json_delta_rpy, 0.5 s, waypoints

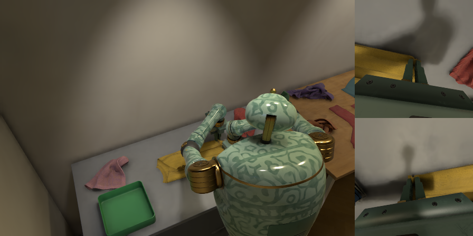R 406 -34 26, 0 -1 -100, -13 99 -1, 9. L 560 -7 26, 1 -1 -100, 14 -99 1, 7. Base. Camera -498 451 1152, 75 -16 -64, -26 -96 -6

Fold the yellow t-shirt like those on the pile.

{"right": {"position": {"x": -4.5, "y": 21.9, "z": 60.0}, "rotation": {"roll": 0.6, "pitch": 0.4, "yaw": 0.4}}, "left": {"position": {"x": -4.5, "y": 21.9, "z": 60.0}, "rotation": {"roll": 1.1, "pitch": 0.1, "yaw": 0.2}, "grip": 0.05}, "base": {"forward": 0.0, "left": -0.2, "turn_left": 0.0}}
